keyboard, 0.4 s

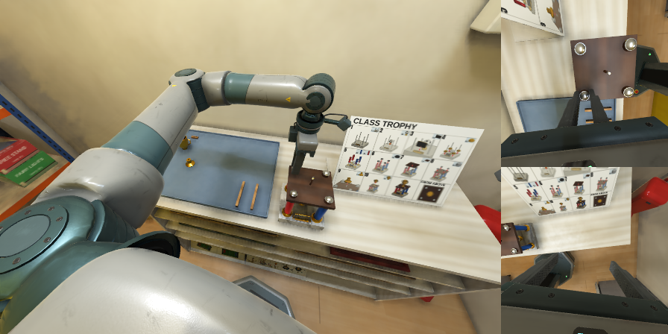R 548 251 166, 0 100 0, 88 0 -47, 128. L 154 438 380, 0 100 0, -15 0 -99, 24. Head 28 49. Camera 605, 0 75 66, 100 0 0

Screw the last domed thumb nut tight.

L> d1 s1 q12 z14
